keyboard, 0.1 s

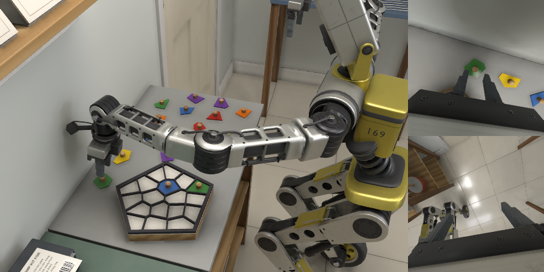R 347 749 1541, 0 100 0, 44 0 90, 110. L -280 843 870, -18 98 5, 24 0 97, 34. Base. Camera 901, 0 64 77, 100 0 0

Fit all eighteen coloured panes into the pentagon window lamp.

L> a1 f1
